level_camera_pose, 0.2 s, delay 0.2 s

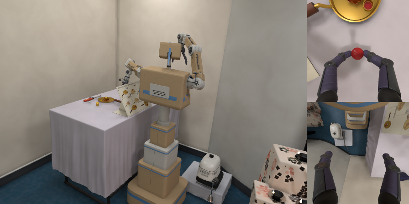R 272 344 2201, 0 100 0, -85 0 53, 126, tips 0 -74 146, 0 74 147. L -310 772 2510, -28 94 -19, -55 0 84, 26, tips 0 21 145, 0 -22 146. Base. Camera 1765, 2 33 94, 100 -6 0
R568586800500600500415500553126t500500500i500500500 L422693878472594481445500584026t500500500i500500500 B500500500

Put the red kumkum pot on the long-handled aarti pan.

L398694871470594483451500587011t500490496i500516495
